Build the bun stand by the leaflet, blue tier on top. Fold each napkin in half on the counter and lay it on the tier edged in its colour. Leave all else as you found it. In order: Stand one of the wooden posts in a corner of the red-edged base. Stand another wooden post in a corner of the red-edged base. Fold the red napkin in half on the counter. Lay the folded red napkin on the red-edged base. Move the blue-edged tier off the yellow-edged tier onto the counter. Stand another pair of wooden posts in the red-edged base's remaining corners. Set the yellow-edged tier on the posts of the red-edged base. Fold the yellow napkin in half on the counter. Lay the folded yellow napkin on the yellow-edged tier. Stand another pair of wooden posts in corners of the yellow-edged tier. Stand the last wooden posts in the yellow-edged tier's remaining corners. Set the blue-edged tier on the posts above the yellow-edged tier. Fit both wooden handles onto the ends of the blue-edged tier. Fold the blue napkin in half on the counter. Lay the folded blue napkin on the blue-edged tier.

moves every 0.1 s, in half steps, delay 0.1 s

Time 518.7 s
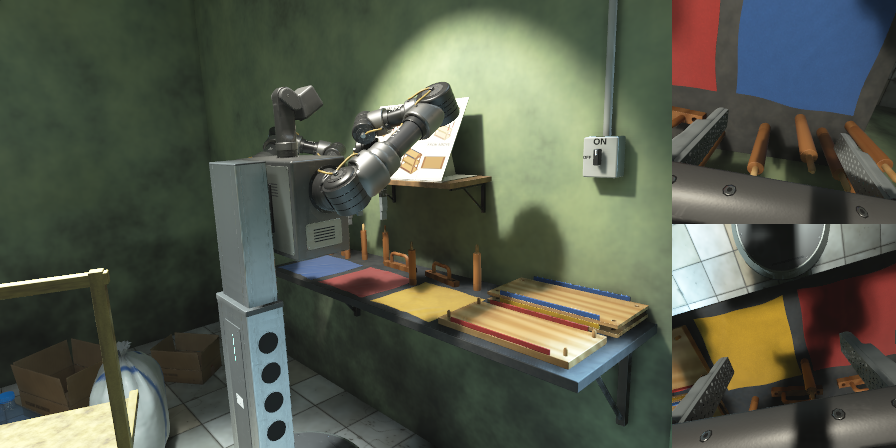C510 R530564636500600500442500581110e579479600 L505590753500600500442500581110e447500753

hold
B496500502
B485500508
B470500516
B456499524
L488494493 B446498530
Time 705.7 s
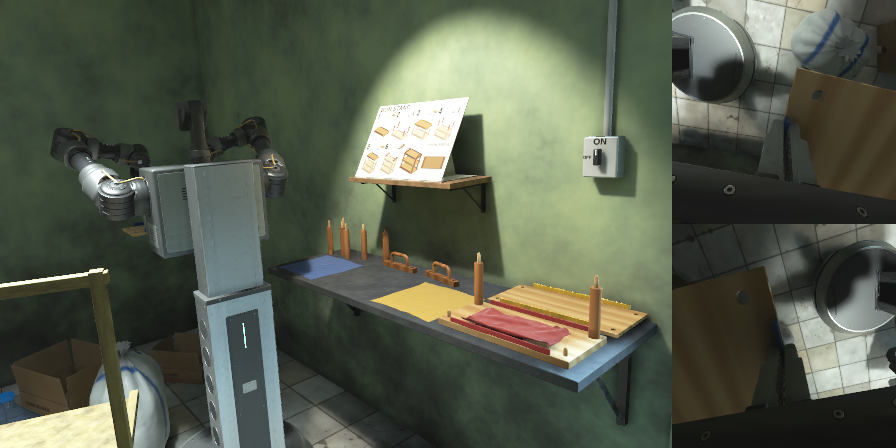C510 R369579746500600500555500417004e424489762 L319579713500600500445500583004e277491670

Le506492500 B500500463
B500500457
R502498499501500502500 B500500451
R502498499 B500500445
B500500439
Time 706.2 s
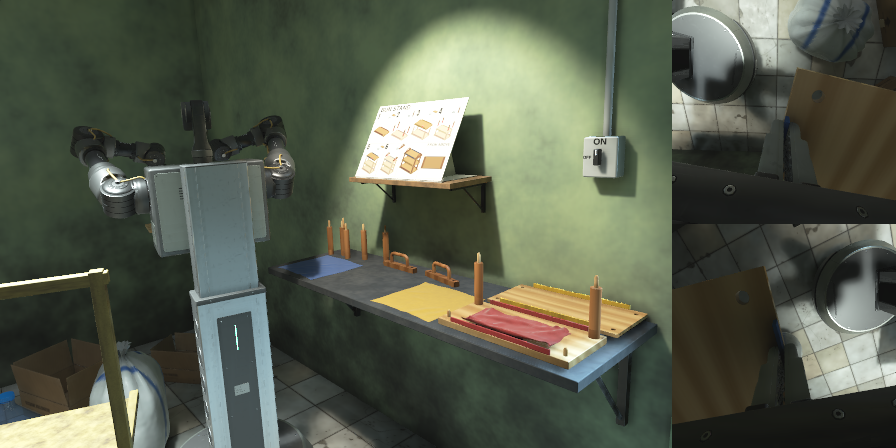C510 R387579749500600500541500409004e446489757 L333579725500600500459500591004e286490690

L502498501 B500500435
B500500431
B500500426
L502498499502500501500 B500500422
L502498499 B500500420
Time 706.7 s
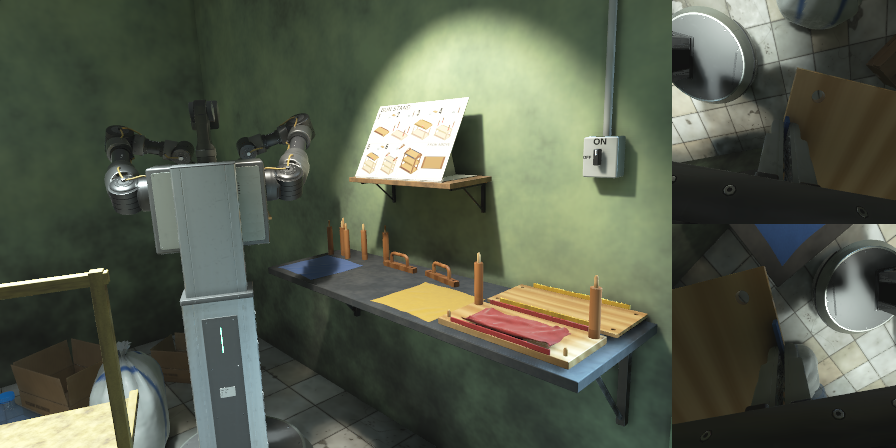C510 R422579749500600500513500401004e476489741 L363579741500600500487500599004e305490718

B500500417
B500500417
R499496498 B500500414
B500500414
B500500412
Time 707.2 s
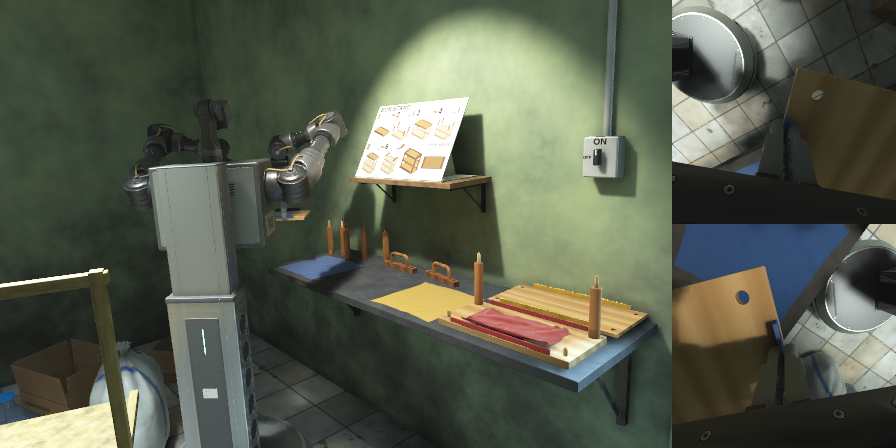C510 R454579738500600500485500401004e507489713 L395579747500600500515500599004e336490744

B500500414
B500500415
B500500416
B500500419
R498498499501500502500 B500500421
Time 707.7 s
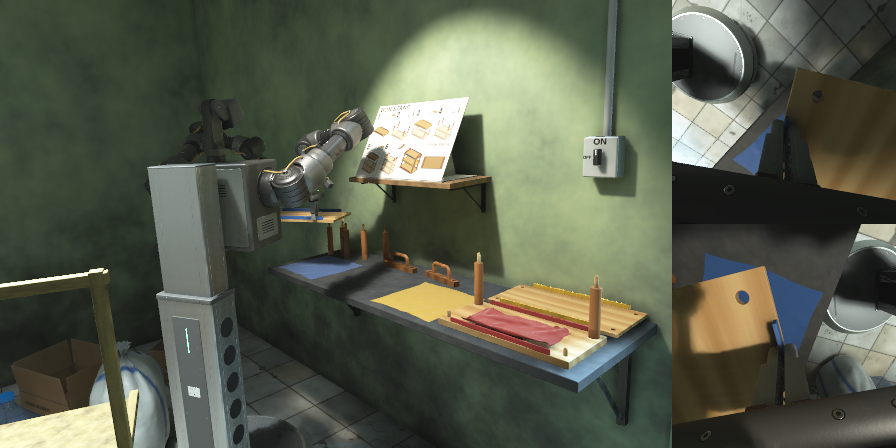C510 R484579717500600500455500411004e527489677 L431579744500600500545500589004e374490759

B500500425
B500500429
R498496501 L498498501502500499500 B500500432
B500500437
B500500443
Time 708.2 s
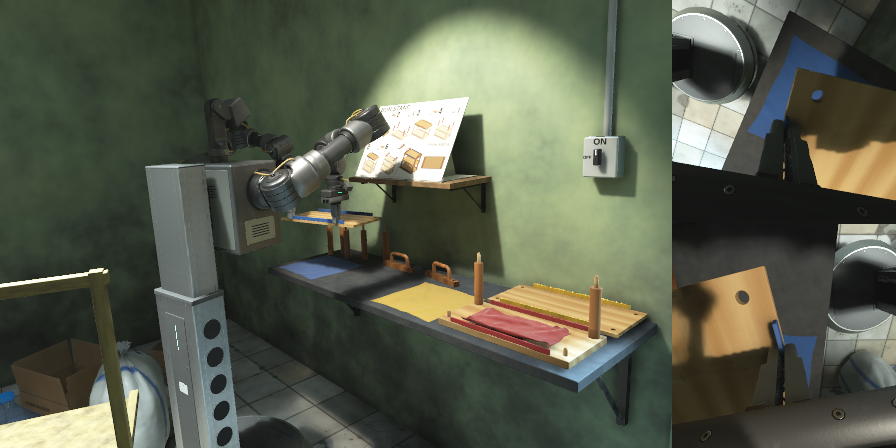C510 R504579693499600500434499425004e534489643 L459579732500600500566500575004e408490762

R498496501 B500500449
B500500455
B500500461
B500500467
R499496502 L498498501 B500500474
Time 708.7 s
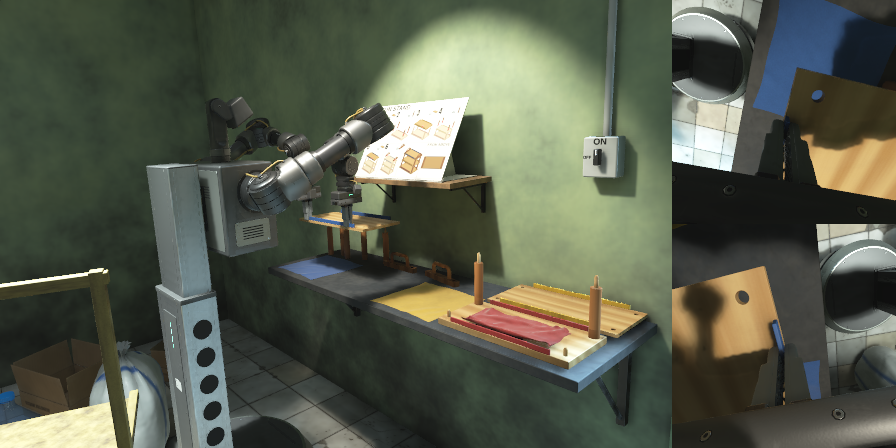C510 R512579676499600500423499437004e534489621 L475579722500600500578500563004e429490759

B500500480
B500500487
R497496503 L497500503502500499500
hold
hold
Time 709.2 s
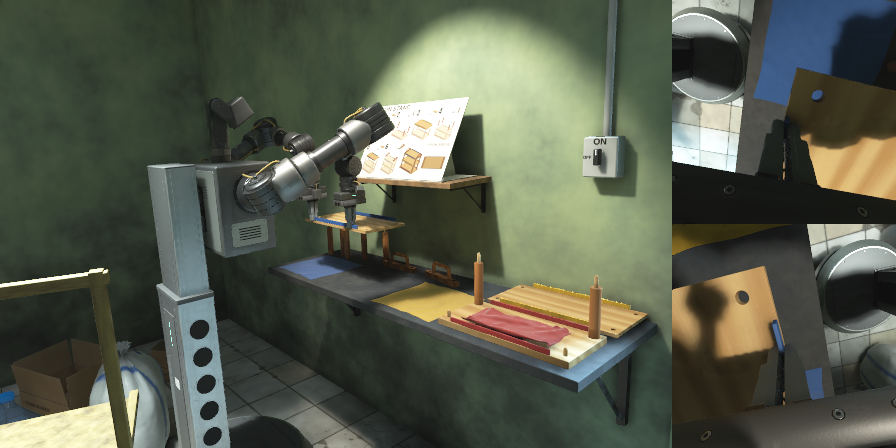C510 R514579672499600500420499440004e534489616 L478578719500600500580500560004e434490758

hold
hold
hold
R499500498501500502500 L499500498
R498510501e500512500 L498510501e500512500
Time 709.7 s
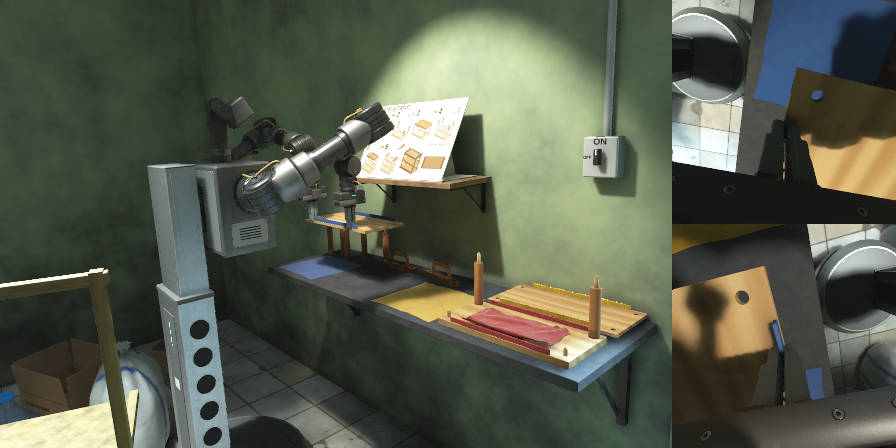C510 R514579672499600500420499440004e534489617 L478579719500600500580500560004e434490758

R498526501e498526501 L498526501e498528501
R500542500e498542501 L500542500e498542501
R500552500501500498500e502550501 L502552499e500548500
R500554500e503554503 L500556500e502552501
R500548500e501548502 L500548500e499546502
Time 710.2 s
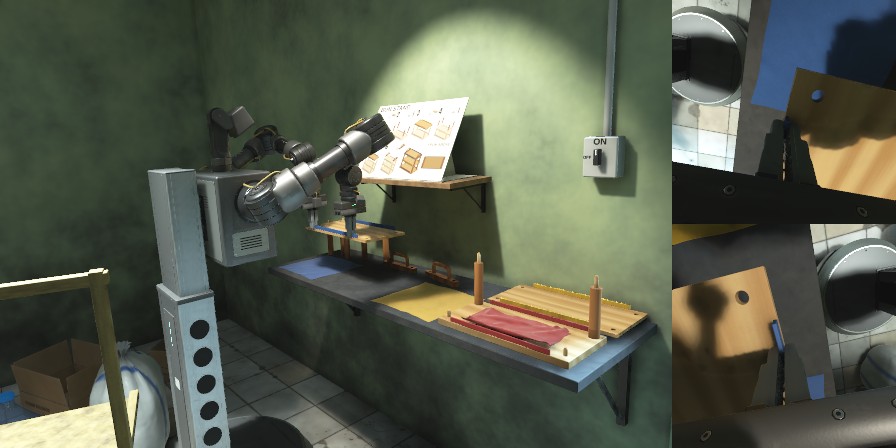C510 R514590672499600500420499440004e534500617 L478590719500600500580500560004e434501759

R500542500e500544500 L500542500e498542501
R498542499e499542498 L500542500e498542501
R499542498e498542501 L499542498e498542501
R500540500e498542501 L500540500e498542501
R500538500e498540501 L500540500e496540501
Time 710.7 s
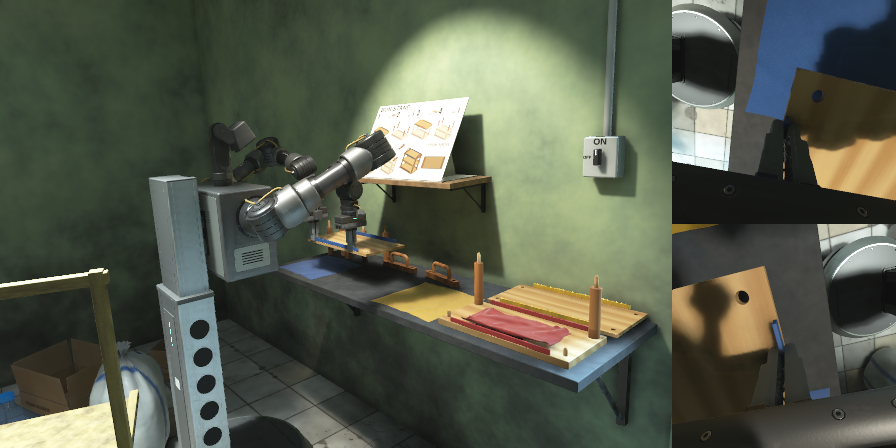C510 R514602672499600500420499440004e534512617 L478602719499600500580500560004e435513758

R498532501e496536499 L500534500e494534500
R498520499501500498500e495524497 L500520500501500498500e493522498
R500504500
hold
hold
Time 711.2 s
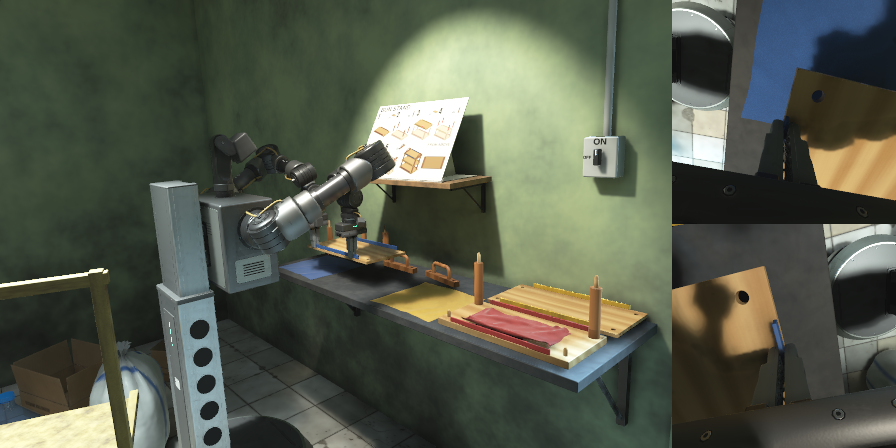C510 R514606672499600500420500440004e534517616 L478606719500600500580500560004e434518758

hold
hold
R497508490 L497508490
R497518480 L497518480
R499532467 L497532468
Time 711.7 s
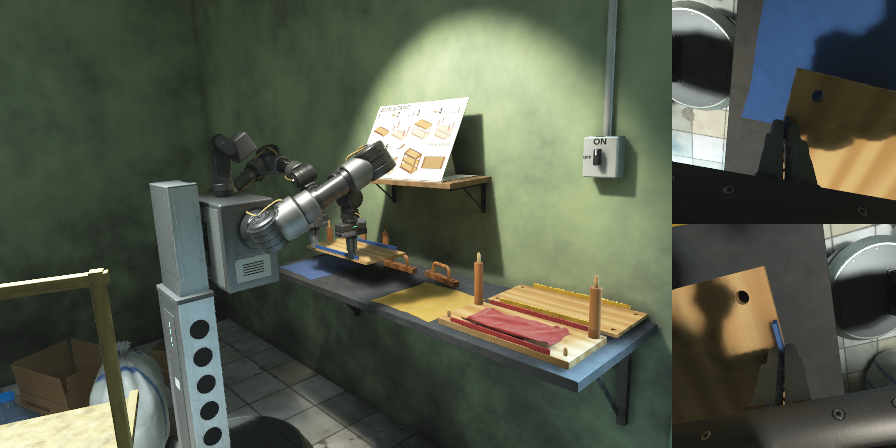C510 R513608670499600500420500440004e535518616 L477608718500600500580500560004e435519758

R500540461 L500542461
R500546454 L500548454
R498546455 L498548455
R498542463 L498542463
R497536474 L496536472
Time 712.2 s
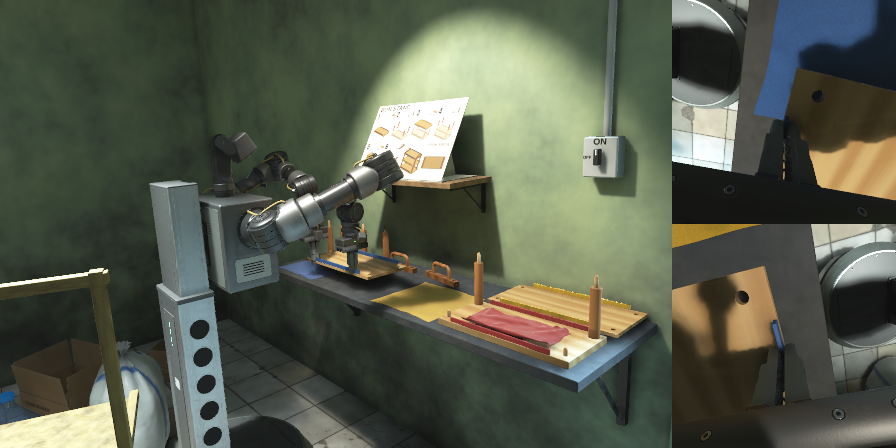C510 R513619660499600500420500440004e540526610 L477619707500600500580500560004e444527754

R498528486 L498530484
R498524492499500498500 L498526492
R499522498e501510510 L499524498
R499522498 L499522498
R499520498 L499520498e506510500
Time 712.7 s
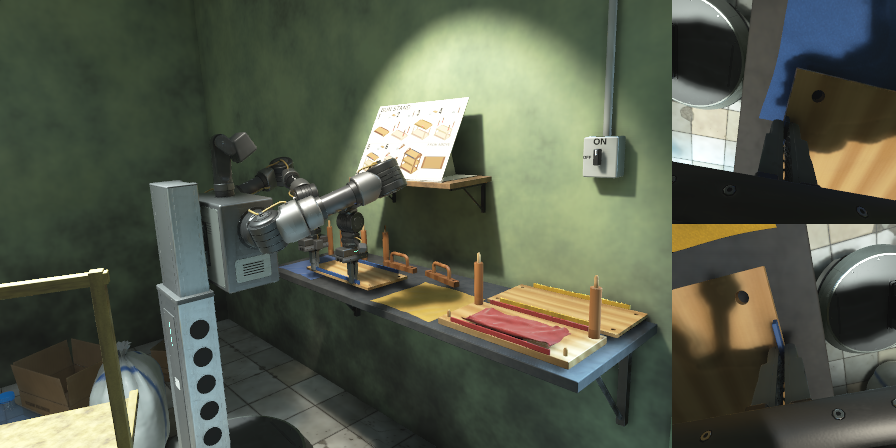C510 R513626658499600500420499440004e541530611 L477627705500600500580500560004e448532753

R499518498 L499516498e507508496
R500514500 L500514500e504506499
R500510500 L500512500e504506499
R500506500 L500508500e502504501
R500504500 L500504500e502504501
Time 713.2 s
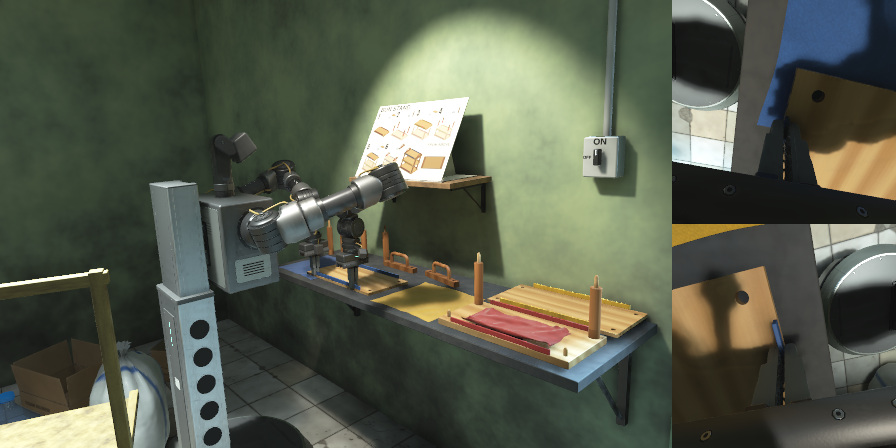C510 R513630658500600500420500440004e542533612 L477630705500600500580500560004e449535752

hold
hold
hold
R498500501498500501516 L498500501498500501516
hold
hold
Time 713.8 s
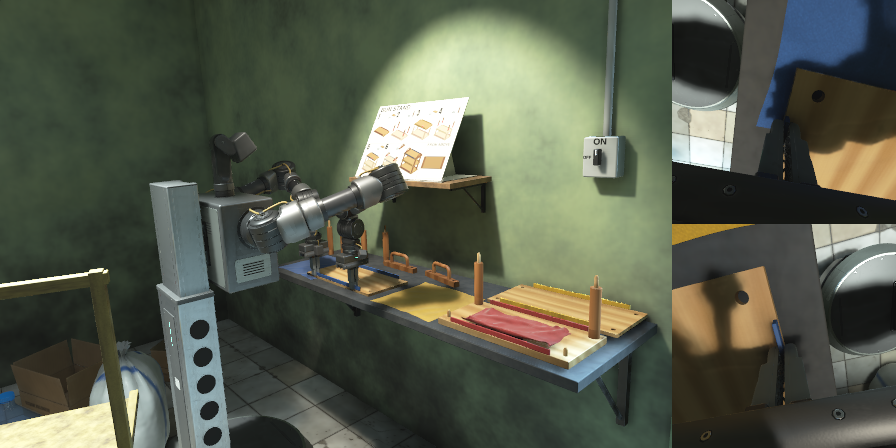C510 R513631658499600500420499440007e542534612 L477631705500600499580501560006e449536753

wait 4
L500500500
hold
hold
R500490500 L500490500
R499478498 L500478500
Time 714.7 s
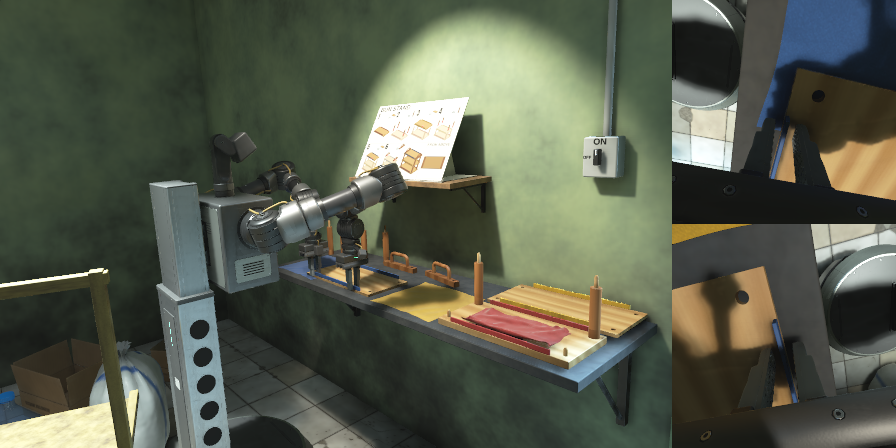C510 R513630658499600499420499440020e542533612 L477630705500600499580501560020e448535753

R499464498 L500464500
R501456502501498498504 L498458501502500499504e488460495
R504458513503494495500 L501458510504506499500
R509464525504488491509 L504462522507514496507
R514474542504480484500 L506468538511522493500
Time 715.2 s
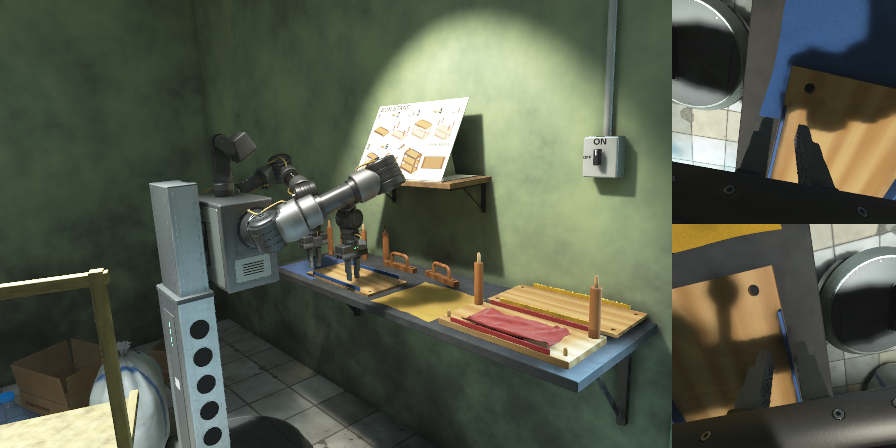C510 R514620661504600502424504435029e540526611 L478620708502600503583497555027e445527752

R520478557504474478504 L507474548512528492504
R519482563506470476500 L509476554514532492500
R519482563505470474504 L509478556516532491504
R519482561507470473500e468476548 L510478553516532489500
R519480561508472475505 L510478551516532489504
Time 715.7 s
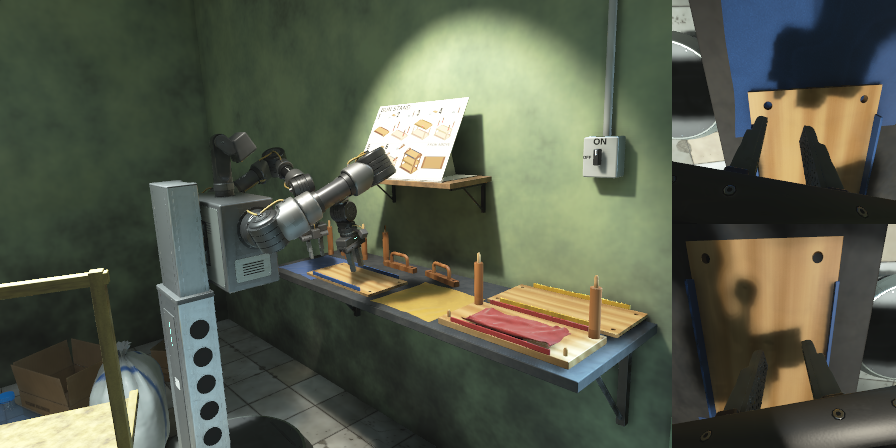C510 R519616676524597510446522419042e533521624 L480614721513598513594484529039e439521755

R519480563508472475500 L510476553516532491500
R519480563506470476504 L510476553516532491503
R519482563506470476500 L512476553516532491500
R519480563508470475504 L510476551516532489504
R519480561508470475500 L510476551516532489500e462486521
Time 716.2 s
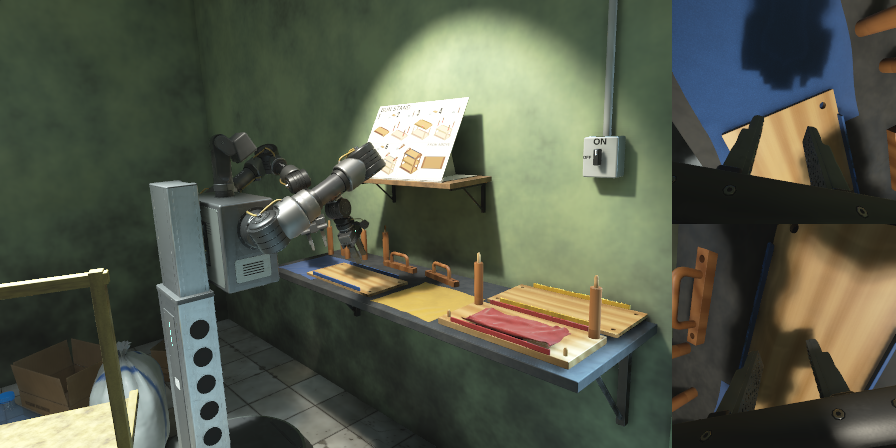C510 R524611691538590522472534410050e527518633 L482609733524595521597475502046e430517761

R517480562506470476500 L510476551516532491500
R519482561503472474500 L515480548519530493500
R521486561501474475500 L519484545519528493500
R525490560497476474500e473502537 L524490541520528497500
R526492557493478473500 L525492539522526498500
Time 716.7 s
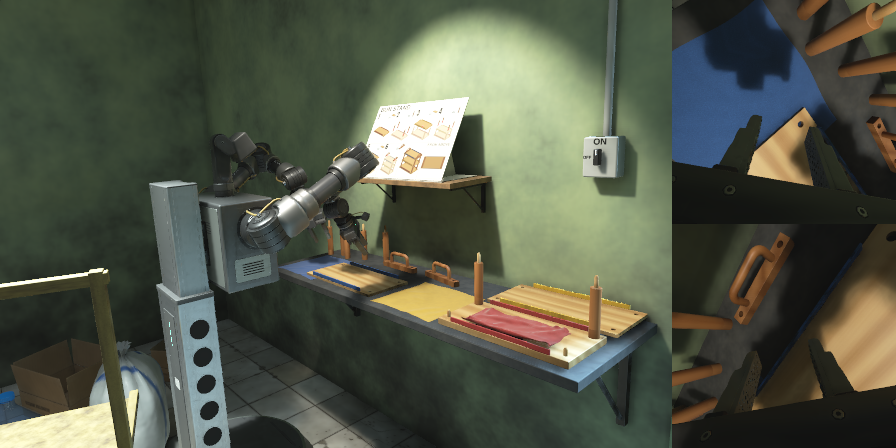C510 R529607706550580534502538407050e522518641 L487604745536589527592472472046e423516765

R524492558491478474500 L527494536523526500500
R524492558491478474500 L529494536523526500500
R524492558491478474500 L529496538523526500500
R526492557491478474500 L529496538522526498500
R524490558491478475500 L529494536522526498500
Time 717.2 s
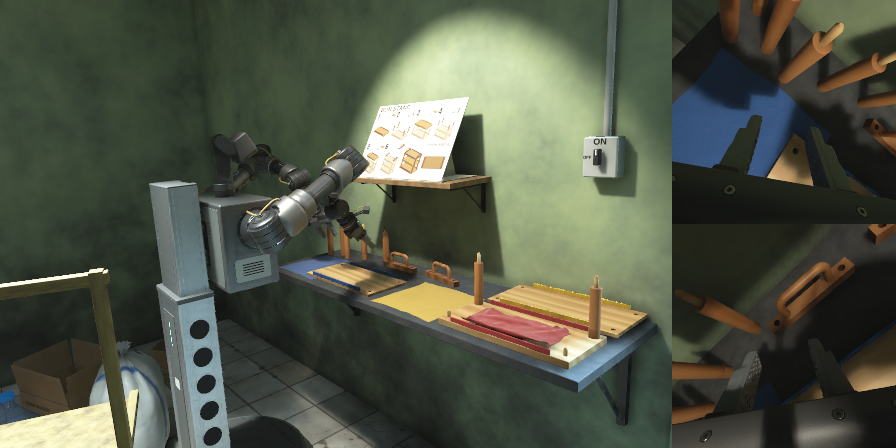C510 R535605721561570538528526407050e515521651 L494603755543583535582480447046e423518766

R524490556491478475500 L528494534523526500500e497504505
R524492558493476473500 L529494536523526500500e495504505
R524492558493478473500e492528523 L529492536523526500500
R522492558491478474500e501540520 L529494536522526498500
R522492556491478475500e506540515 L528494534522524498500
